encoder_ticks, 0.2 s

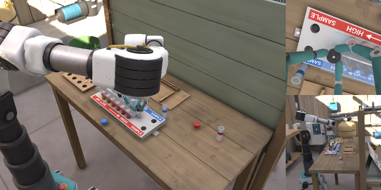R joints 27 94 -46 117 -96 71 145, 330 -423 86, 0 0 -100, 50 87 0, 23, tips 0 -17 198, 19 -2 198, -6 17 197. Torso joints 442. Base. Camera -362 -825 814, 68 37 -64, 45 -89 -4
2361,3123,1519,3376,960,2857,3696,23,0,-17,198,19,-2,198,-6,17,197,442,0,0,2048

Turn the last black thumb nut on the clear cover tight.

2363,3126,1522,3378,964,2859,3699,24,0,-19,198,19,0,198,-9,17,197,442,0,0,2048
